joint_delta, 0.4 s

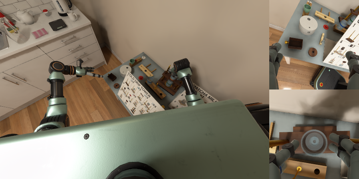R joints 2 23 105 4 -91 143, 487 -417 191, 27 -31 -91, -76 -65 0, 61, tips 0 -39 145, 12 38 147, -12 38 146. L joints 20 21 83 66 -86 46, 575 217 252, 26 -70 -67, -75 -58 31, 126, tips 0 75 145, 12 -74 147, -12 -74 147. Torso joints 869. Base. Camera 114 -10 828, 42 -7 -90, -16 -99 0

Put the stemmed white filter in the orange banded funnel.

R545558557567402522473t500514500i500486500m500486500 L500500500499500500500 B500500500
